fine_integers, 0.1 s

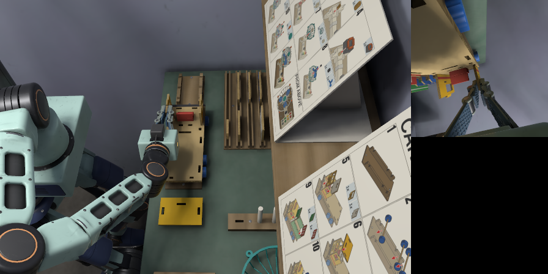R 314 169 99, 0 95 -31, -100 0 0, 5. Base. Camera 515 -562 1024, -8 57 -82, 100 3 -7
31391,16897,9881,-14348,14444,10425,532,0,0,0

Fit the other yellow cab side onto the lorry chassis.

31391,16897,9481,-14360,14454,10424,0,-17,-18,0
